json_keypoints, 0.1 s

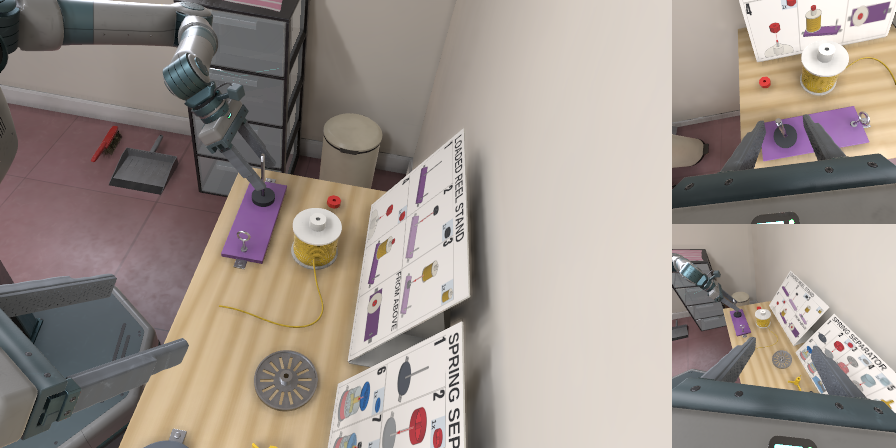R 522 -451 1222, 53 62 -57, 76 -65 0, 100. L 605 132 897, 59 -14 -80, -22 -97 0, 68. Base. Camera 667 -726 1668, 9 68 -73, 99 -2 10
{"right": {"points": [458.3, -526.2, 1290.4, 476.8, -412.4, 1221.9, 568.0, -490.5, 1221.9]}, "left": {"points": [534.8, 147.8, 993.0, 595.2, 88.7, 897.1, 615.0, 174.3, 897.0]}, "base": [0.0, 0.0, 0.000]}

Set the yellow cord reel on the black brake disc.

{"right": {"points": [458.5, -526.4, 1290.1, 477.0, -412.5, 1221.7, 568.2, -490.6, 1221.7]}, "left": {"points": [566.2, 115.8, 1035.1, 623.4, 53.8, 939.2, 647.6, 138.2, 939.2]}, "base": [0.1, 0.0, 0.000]}
